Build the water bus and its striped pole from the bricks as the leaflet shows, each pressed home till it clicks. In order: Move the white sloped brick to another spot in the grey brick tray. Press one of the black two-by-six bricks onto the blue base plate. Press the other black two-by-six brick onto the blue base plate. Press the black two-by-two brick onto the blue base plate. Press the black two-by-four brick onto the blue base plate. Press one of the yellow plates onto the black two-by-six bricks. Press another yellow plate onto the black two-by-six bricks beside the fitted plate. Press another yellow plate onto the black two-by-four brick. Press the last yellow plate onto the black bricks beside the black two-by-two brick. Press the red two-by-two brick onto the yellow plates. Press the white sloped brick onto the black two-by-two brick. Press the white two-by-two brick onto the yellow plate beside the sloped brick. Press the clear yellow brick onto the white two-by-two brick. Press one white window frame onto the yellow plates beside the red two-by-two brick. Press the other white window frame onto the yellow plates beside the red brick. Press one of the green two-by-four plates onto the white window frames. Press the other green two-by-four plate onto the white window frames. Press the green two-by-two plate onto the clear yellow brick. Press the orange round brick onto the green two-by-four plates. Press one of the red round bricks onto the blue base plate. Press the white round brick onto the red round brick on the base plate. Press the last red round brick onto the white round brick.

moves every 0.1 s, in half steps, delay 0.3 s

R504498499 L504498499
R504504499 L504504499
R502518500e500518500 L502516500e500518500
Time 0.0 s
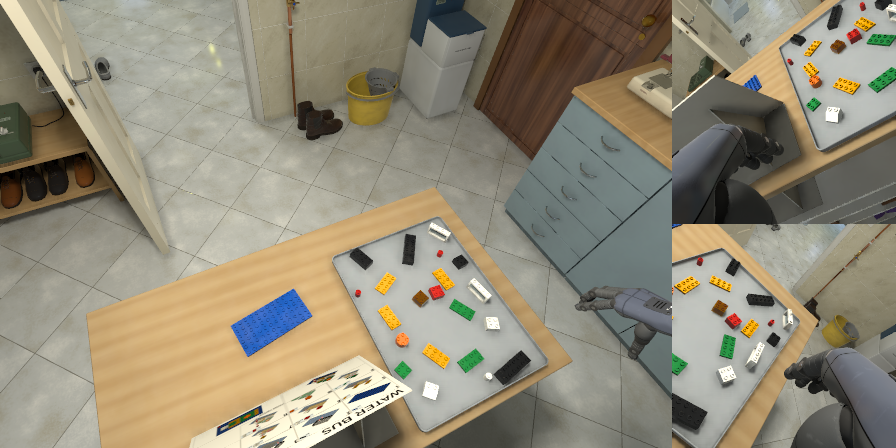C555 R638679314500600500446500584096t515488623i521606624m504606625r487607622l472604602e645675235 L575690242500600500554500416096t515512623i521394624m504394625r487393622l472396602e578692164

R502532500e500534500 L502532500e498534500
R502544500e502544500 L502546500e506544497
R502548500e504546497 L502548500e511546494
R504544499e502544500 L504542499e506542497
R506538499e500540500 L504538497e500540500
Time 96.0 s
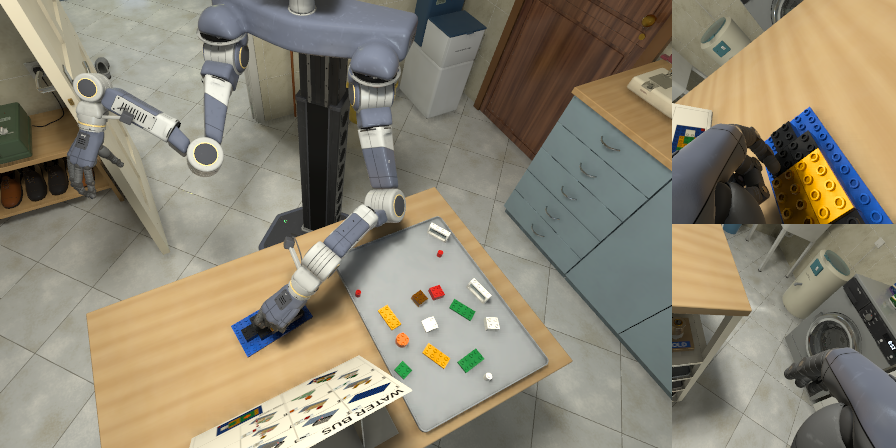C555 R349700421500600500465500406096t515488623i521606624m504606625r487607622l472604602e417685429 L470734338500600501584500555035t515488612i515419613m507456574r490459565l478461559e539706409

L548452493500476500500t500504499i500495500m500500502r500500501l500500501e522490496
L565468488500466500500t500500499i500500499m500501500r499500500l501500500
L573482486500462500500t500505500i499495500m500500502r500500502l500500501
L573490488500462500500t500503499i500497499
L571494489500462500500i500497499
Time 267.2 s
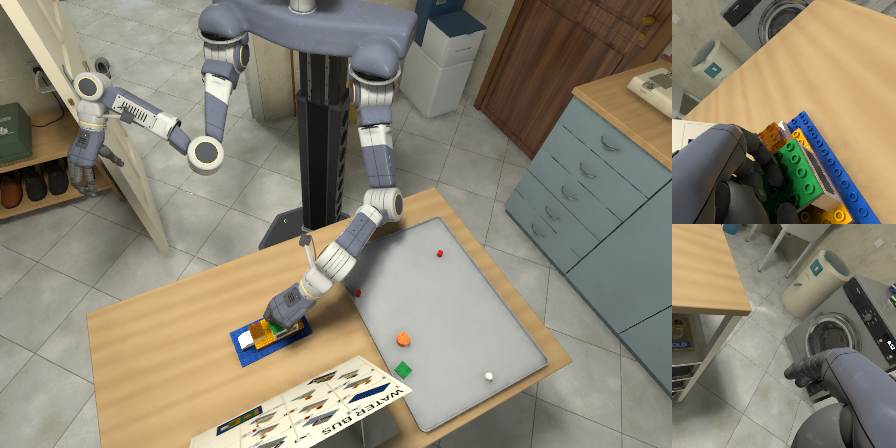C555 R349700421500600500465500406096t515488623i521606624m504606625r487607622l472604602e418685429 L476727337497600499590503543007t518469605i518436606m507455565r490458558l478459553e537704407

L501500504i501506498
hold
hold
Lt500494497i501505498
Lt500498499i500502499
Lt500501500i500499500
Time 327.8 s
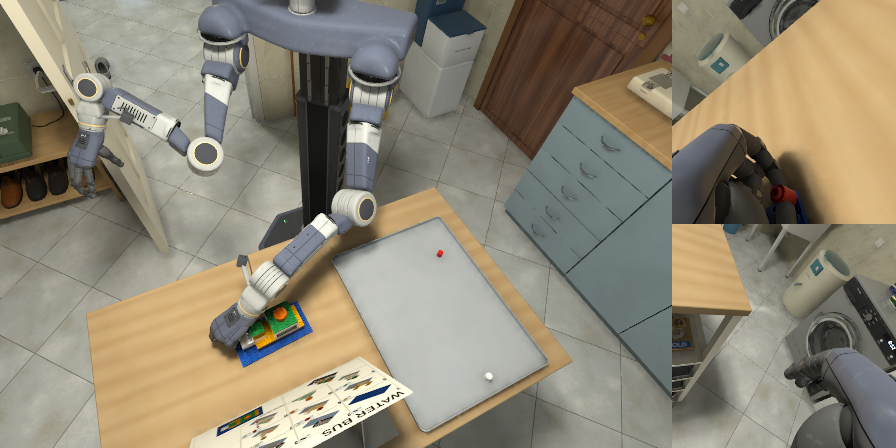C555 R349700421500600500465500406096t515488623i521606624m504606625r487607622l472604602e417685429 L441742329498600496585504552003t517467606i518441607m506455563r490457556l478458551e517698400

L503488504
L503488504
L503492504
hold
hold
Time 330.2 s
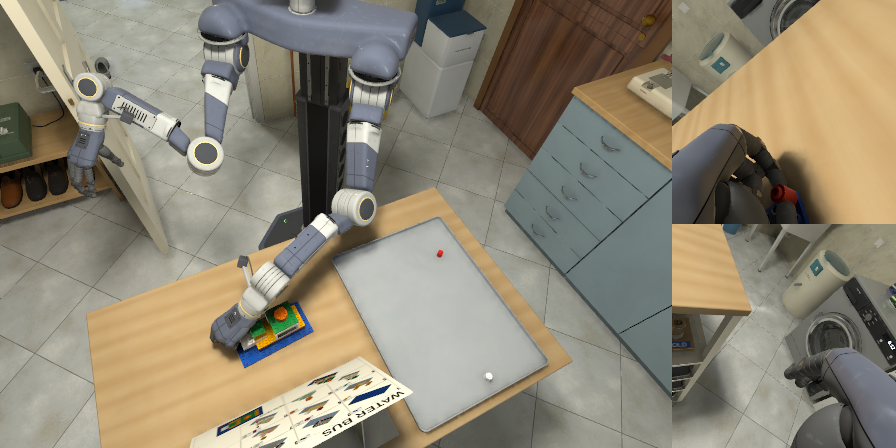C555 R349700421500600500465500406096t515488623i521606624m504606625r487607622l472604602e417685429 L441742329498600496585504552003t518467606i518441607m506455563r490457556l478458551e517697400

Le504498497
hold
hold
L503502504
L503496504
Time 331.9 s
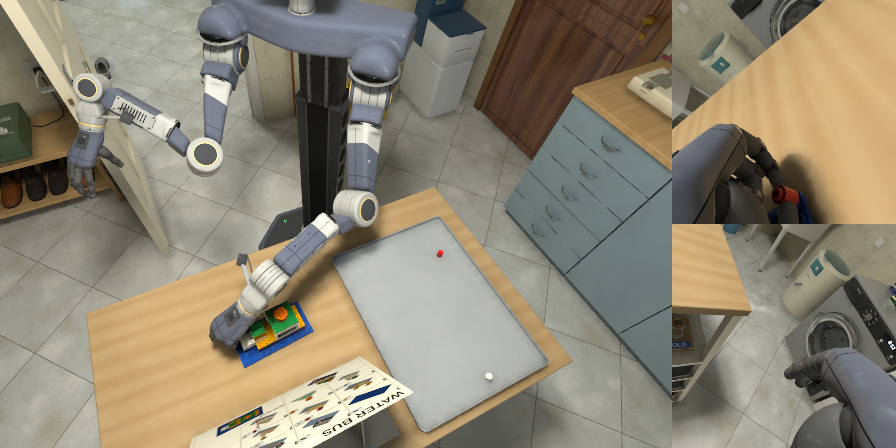C555 R348700421500600500465500406096t515488623i521606624m504606625r487607622l472604602e417685429 L441740329498600496585504552004t518467607i518442608m506455563r490457556l478458551e518697400

L504504499497500494500
L504506499497500496500
L502506502
L503510504
L503512504
L502514502
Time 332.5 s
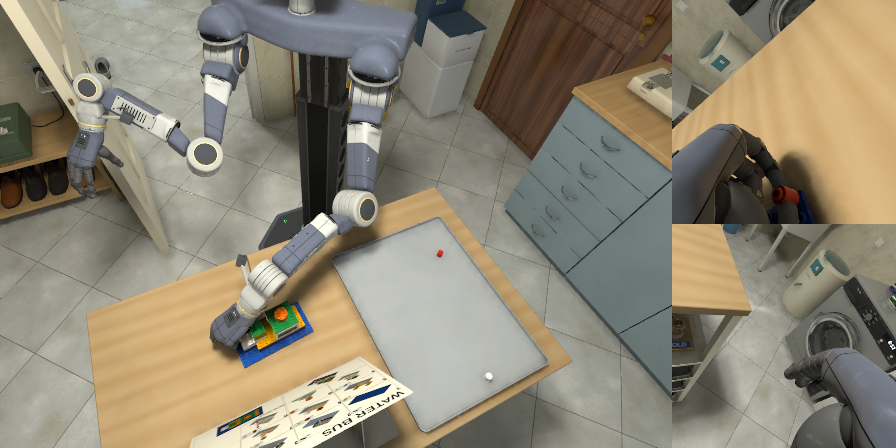C555 R348700421500600500465500406096t515488623i521606624m504606625r487607622l472604602e417685429 L442741328501600494585502552004t518467607i518442608m506455563r490457556l478458551e517696399

L503516504502500500500
L505516503
hold
L504504501
L502500502
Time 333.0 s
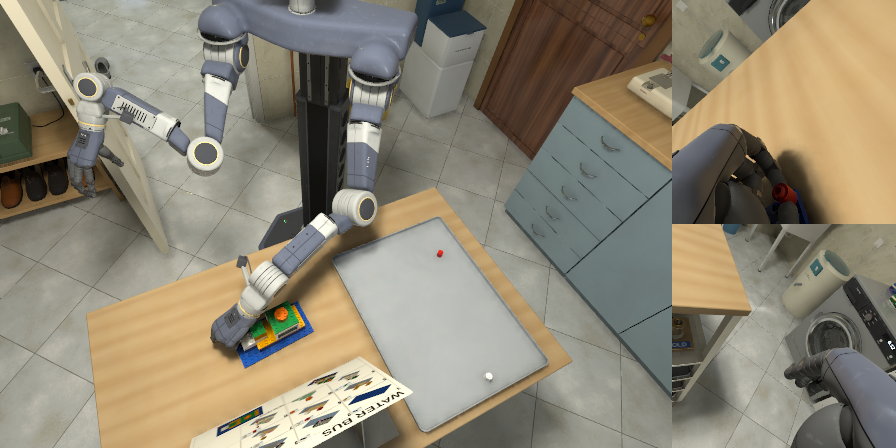C555 R348700421500600500465500406096t515488623i521606624m504606625r487607622l472604602e417685429 L442743328500600495585502552004t519467607i518442607m506455563r490457556l478458551e517697400

Lt500491496
hold
hold
Lt500495498i501505498
Lt501500500i500501500
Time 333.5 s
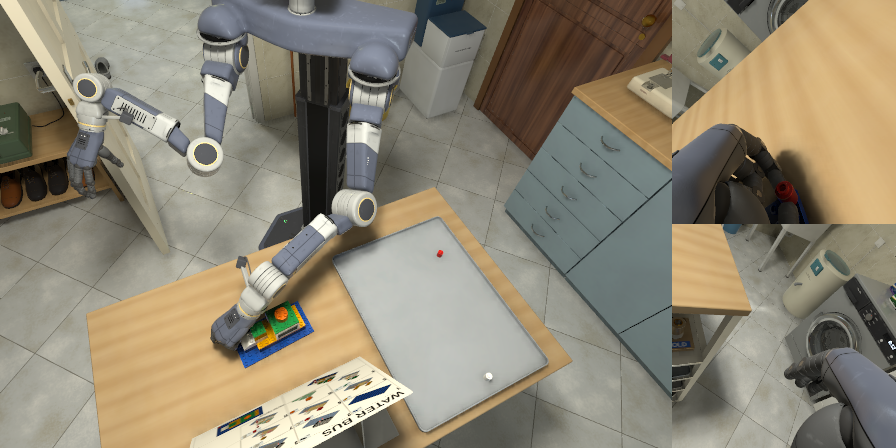C555 R348700421500600500465500406096t515488623i521606624m504606625r487607622l472604602e417685429 L441743328501600495585502552004t519467607i518442607m506455563r490457556l478458551e517697400

Lt500502500i500499500
Lt500503500i500497500
Lt500505501i500496499
hold
Lt500504501
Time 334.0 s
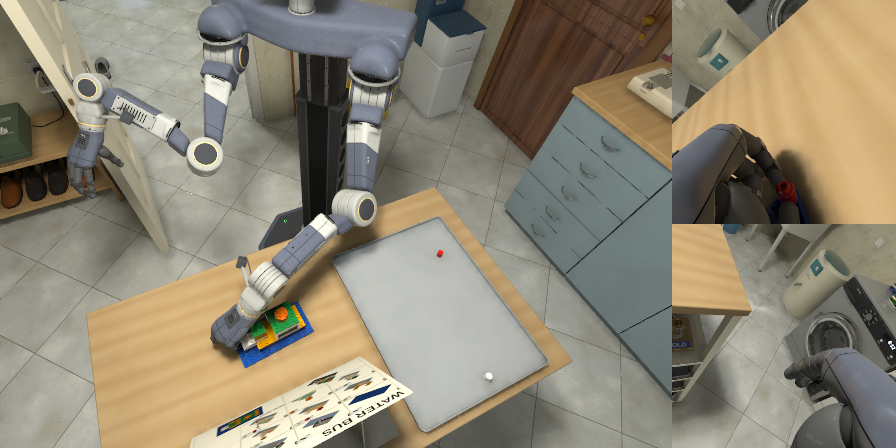C555 R348700421500600500465500406096t515488623i521606624m504606625r487607622l472604602e417685429 L442743328501600495585502552005t519468607i518441608m506455563r490457556l478458551e517697400

hold
L502498502t499503500
L502492502
L502484502
L502474502
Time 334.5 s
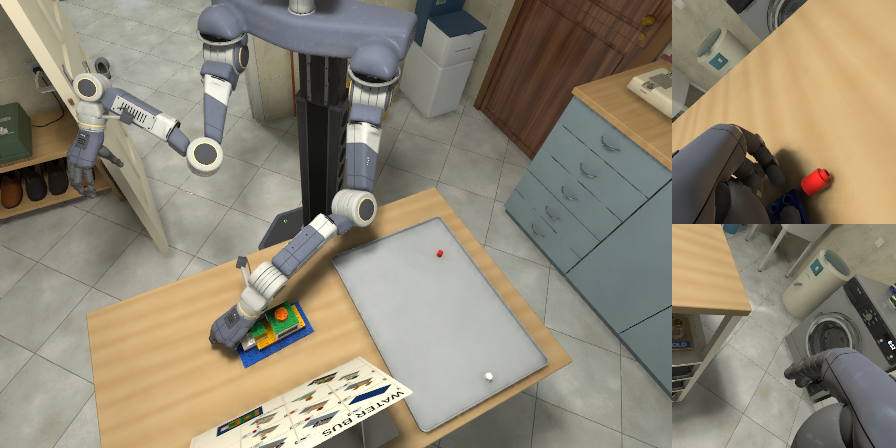C555 R348700421500600500465500406096t515488623i521606624m504606625r487607622l472604602e417685429 L442743328501600495585502552010t519472607i518437607m506455563r490457556l478458551e517697400

L502470502
L500474502t500499500
L500484502t500497500i499498501m500501505r500501502l500501501
L500492502m500502507r500502506l501502505
Lm500502508r500502504l500501504
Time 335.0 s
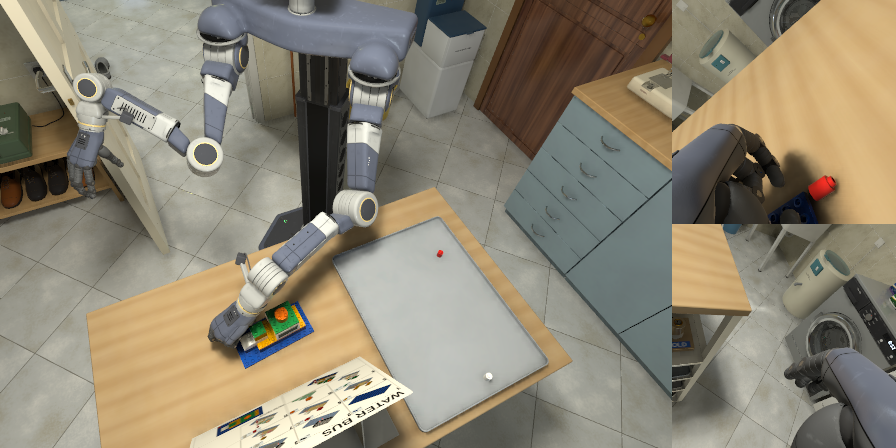C555 R348700421500600500465500406096t515488623i521606624m504606625r487607622l472604602e417685429 L442738328501600495585502552012t518474607i518437607m506455563r490457556l478458551e517696399

Lm500500506r500503504l500501503
Lt499499500m500499504r500502504l500500502
Lm500500502
Lm500500502l501500502
Lr500500502
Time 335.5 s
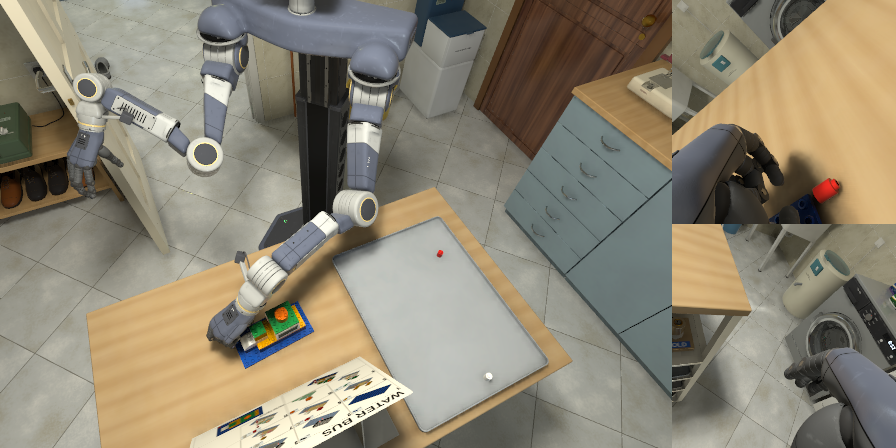C555 R348700421500600500465500406096t515488623i521606624m504606625r487607622l472604602e417685429 L442737328501600495585502552010t518471607i518435608m506457572r490460561l478460555e517696399

Lr500499501l500500502
Lr500499501l500500502
Lr500499501
hold
L500494502498500500500
L501488504
L500486508495500497500
L496486513491500494500
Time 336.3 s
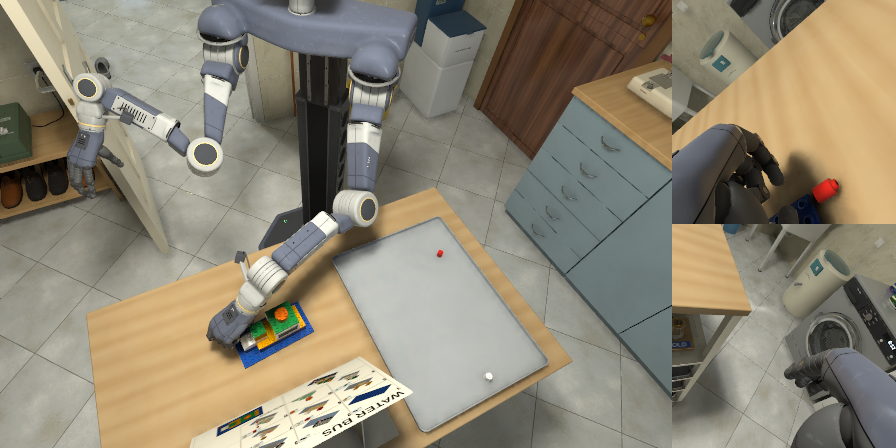C555 R348700421500600500465500406096t515488623i521606624m504606625r487607622l472604602e417685429 L442737328501600495585502552009t517470607i518435608m506457574r490460566l478460559e517696399

L493486518484500491500
L490486522479500488500
L485486529477502484500
L482486534472502481500
L484486532468500480500
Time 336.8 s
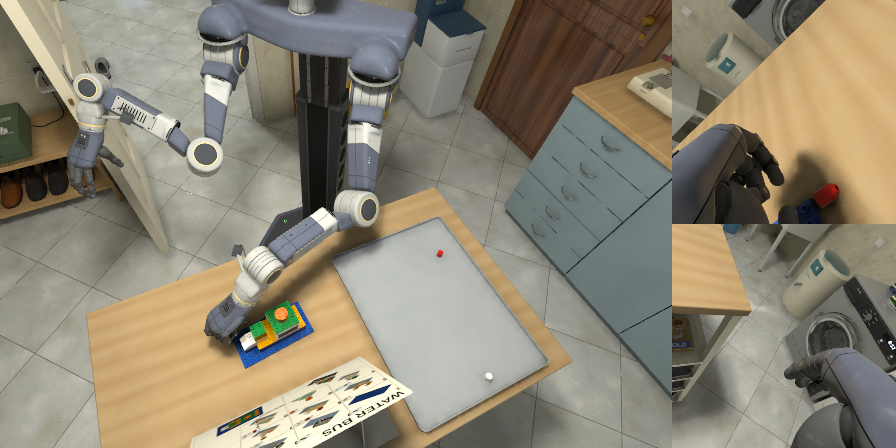C555 R348700421500600500465500406096t515488623i521606624m504606625r487607622l472604602e417685429 L441734330505599487586502552009t517470607i518435608m506457574r490460566l478460559e518697400

L487492527468502480500e495504505
L488494523470502481500e494502503
L490494524472500483500
L489492527475500484500
L488492525477502486500
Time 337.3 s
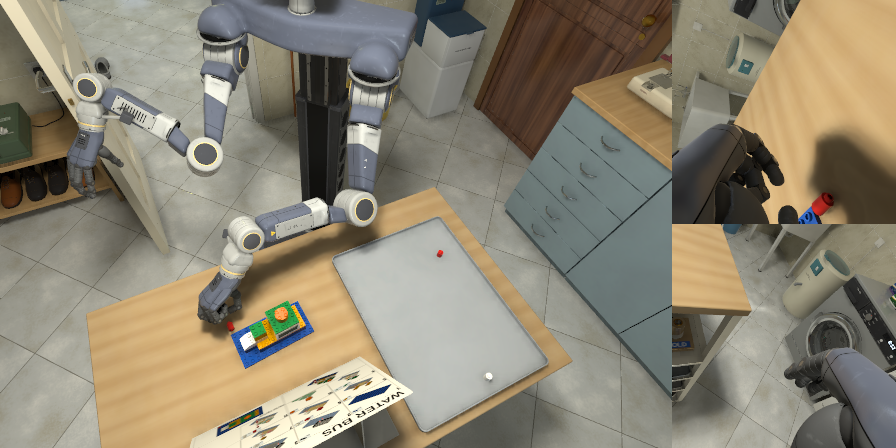C555 R348700421500600500465500406096t515488623i521606624m504606625r487607622l472604602e417685429 L437730337521590461587501550009t517470607i518435608m506457574r490460566l478460559e518700402

L492494520481502487500
L493496516484500491500
L496496511489500494500
L498498509493500495500
hold
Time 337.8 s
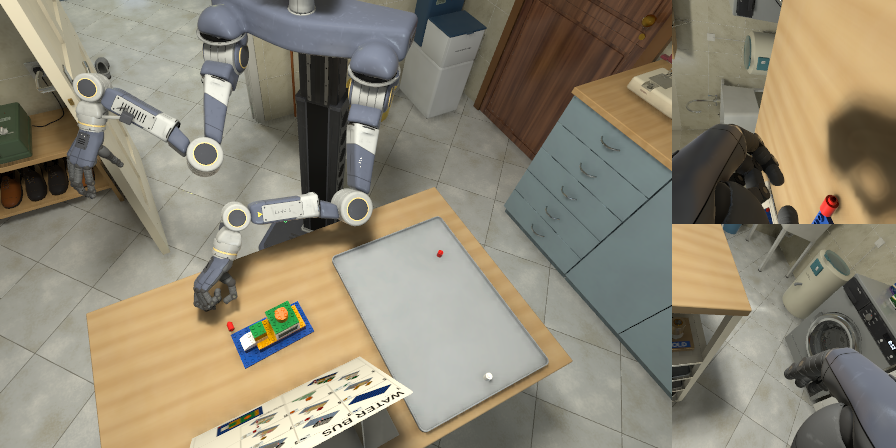C555 R348700421500600500465500406096t515488623i521606624m504606625r487607622l472604602e417685429 L434728342533574442587500549009t517470607i518435608m506457574r490460566l478460559e515701404

hold
L502498502
hold
L502498502
Lt500501501i499499502
Lt501507509i498491511
Lt501520517i497476517
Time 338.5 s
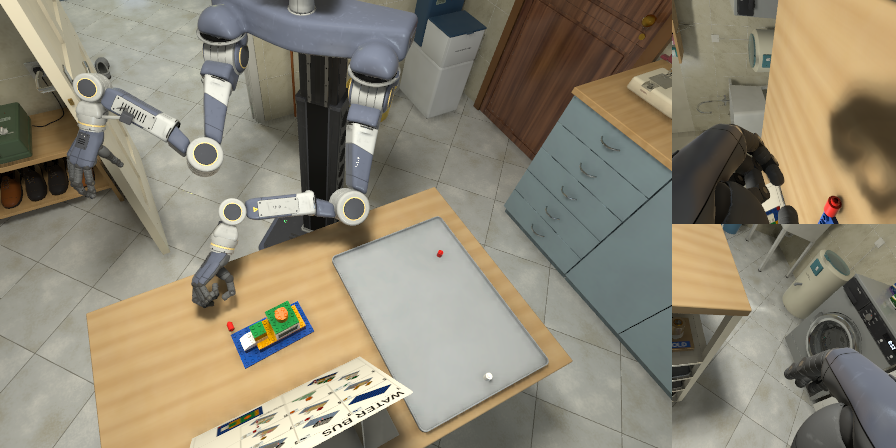C555 R348700421500600500465500406096t515488623i521606624m504606625r487607622l472604602e417685429 L433728343535570437587500549009t517470607i518435608m506457574r490460566l478460559e514701404

Lt501533515i497467513
Lt499533507i500474505
Lt497522500i501485499
Li501493498
Lt498504499
hold
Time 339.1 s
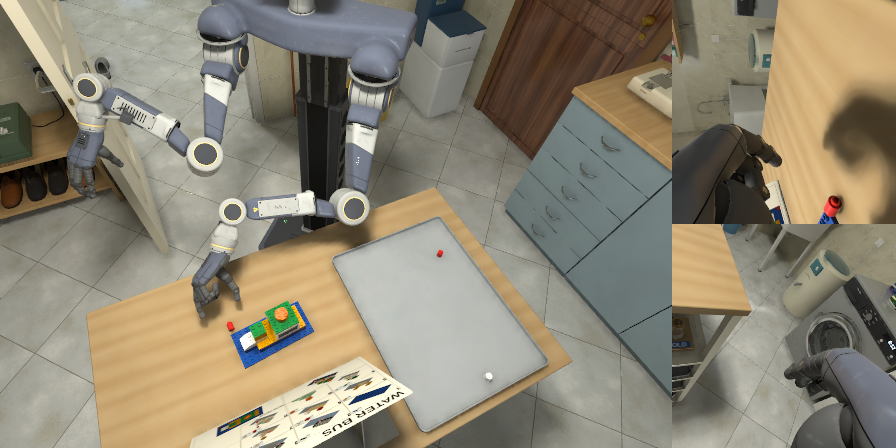C555 R348700421500600500465500406096t515488623i521606624m504606625r487607622l472604602e417685429 L433728343535570438587500549058t518502625i514401625m506457574r490460566l478460559e514701404

Lt499490501i500511502
L502498502t500483501i500519502
Lt500485501
Lt500488500i500512500
Lt500486500i500512500
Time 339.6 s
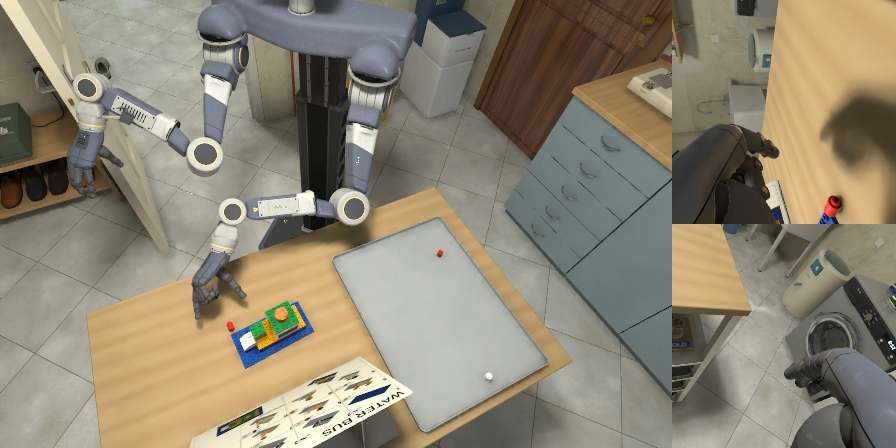C555 R348700421500600500465500406096t515488623i521606624m504606625r487607622l472604602e417685429 L433728343535570438587500549068t515510623i515397624m506457574r490460566l478460559e514701404

Lt500486500i500512500
Lt500488500i500512500
Lt500491500i500505500
Lt500492500i500505500
Lt500499499i500506499
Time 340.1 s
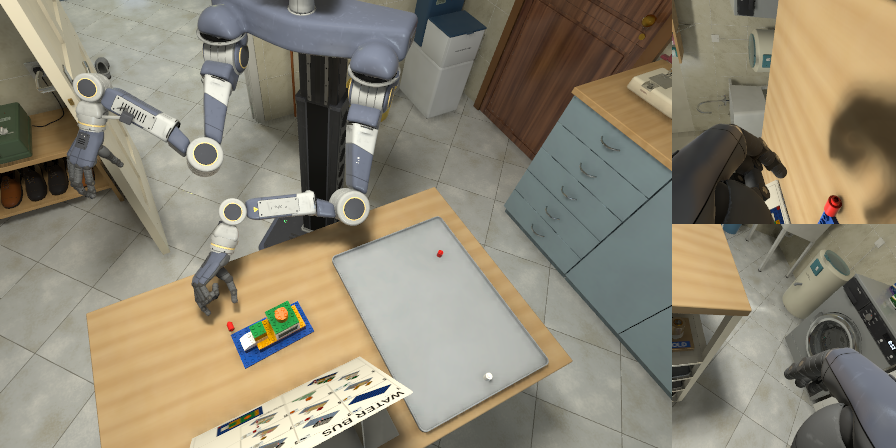C555 R348700421500600500465500406096t515488623i521606624m504606625r487607622l472604602e417685429 L433728343535570438587500549031t515486624i515422625m506457574r490460566l478460559e514701404

Lt502485496i503521495m500500498r500500498l500500499
Lt500497499i500504499m500499500r499500500l500501500
Lt501483496i502514496m500500498r500500498l501500499
Lt499506502i498492502m500500501r500500501l501500501
Li499492502
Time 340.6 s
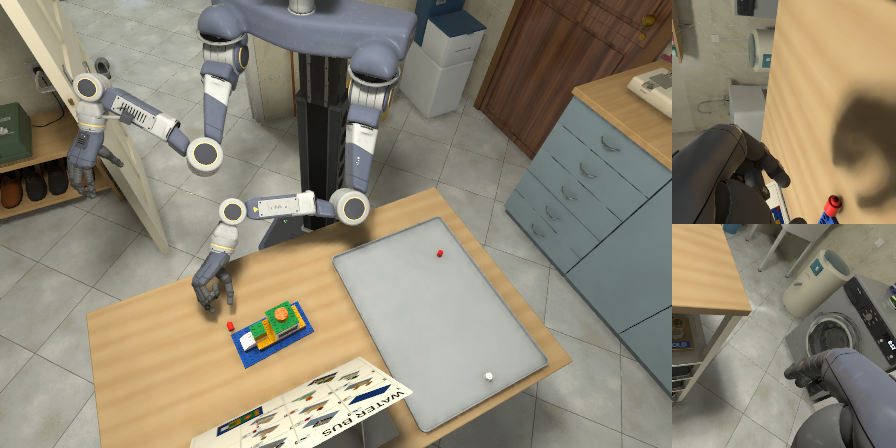C555 R348700421500600500465500406096t515488623i521606624m504606625r487607622l472604602e417685429 L433728343535570438587500549013t515475623i516435624m506457574r490460566l478460559e514701404

L502496502t499509503l500500501
hold
L502494502t500501500
L502492502
L502492500
